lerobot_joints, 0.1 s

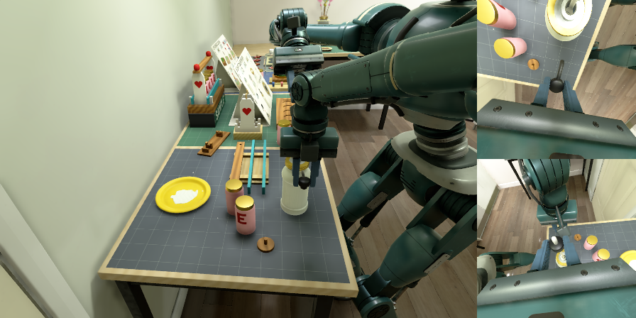R joints 89 49 -74 129 100 -52 -2, 357 -6 1086, 11 76 -65, 99 -13 1, 26. L joints 114 31 -119 117 -78 68 151, 383 110 936, 0 1 -100, -96 28 0, 26. Torso joints 378. Base. Camera 586 569 1316, -11 -83 -54, -99 16 -5
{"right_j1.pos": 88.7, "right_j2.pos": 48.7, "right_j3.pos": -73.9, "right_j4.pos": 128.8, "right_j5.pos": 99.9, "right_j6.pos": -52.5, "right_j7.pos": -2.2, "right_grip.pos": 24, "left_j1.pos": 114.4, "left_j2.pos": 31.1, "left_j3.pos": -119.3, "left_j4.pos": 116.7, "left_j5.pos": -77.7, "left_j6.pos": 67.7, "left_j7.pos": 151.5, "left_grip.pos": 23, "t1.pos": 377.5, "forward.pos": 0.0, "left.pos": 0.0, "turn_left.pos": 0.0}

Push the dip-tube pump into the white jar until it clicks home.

{"right_j1.pos": 89.0, "right_j2.pos": 49.0, "right_j3.pos": -75.4, "right_j4.pos": 129.1, "right_j5.pos": 99.4, "right_j6.pos": -51.4, "right_j7.pos": -2.4, "right_grip.pos": 0, "left_j1.pos": 114.4, "left_j2.pos": 31.1, "left_j3.pos": -119.3, "left_j4.pos": 116.7, "left_j5.pos": -77.8, "left_j6.pos": 67.7, "left_j7.pos": 151.5, "left_grip.pos": 0, "t1.pos": 378.0, "forward.pos": 0.0, "left.pos": -0.1, "turn_left.pos": 0.0}
